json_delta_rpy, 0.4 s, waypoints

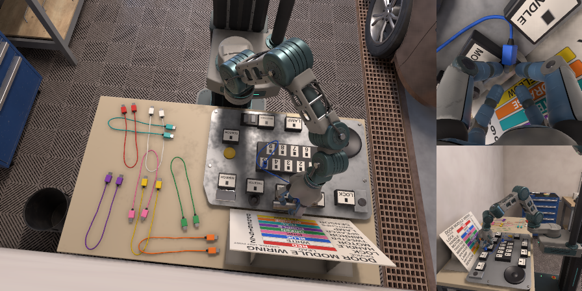R 604 239 71, 24 -16 -96, 97 -3 25, 33, tips 0 -26 158, 25 0 157, 0 27 157, -26 0 158. Base. Camera 830 6 1074, -38 -3 -93, -11 99 1

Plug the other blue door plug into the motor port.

{"arm": {"position": {"x": -4.6, "y": 3.7, "z": -4.5}, "rotation": {"roll": -0.4, "pitch": 0.0, "yaw": -0.3}, "grip": 0.09, "thumb": {"thumb_x": 0.0, "thumb_y": 9.9, "thumb_z": -0.7}, "index": {"index_x": -8.6, "index_y": 0.0, "index_z": -0.1}, "middle": {"middle_x": 0.0, "middle_y": -11.4, "middle_z": -0.9}, "ring": {"ring_x": 11.1, "ring_y": 0.0, "ring_z": -1.2}}, "base": {"forward": 0.4, "left": 0.0, "turn_left": 0.0}}
